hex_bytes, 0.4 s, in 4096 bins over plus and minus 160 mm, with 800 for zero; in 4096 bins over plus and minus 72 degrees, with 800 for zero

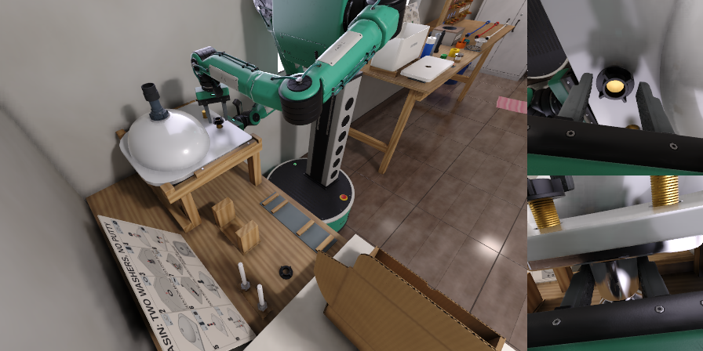R -234 578 841, -70 -12 -70, -71 1 71, 44. L -196 487 807, 0 100 0, -97 1 -26, 49. Base. Camera 751, -3 70 71, 100 5 0

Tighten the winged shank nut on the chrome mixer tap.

800800800800800800C638037FA80580280081BD18800800800
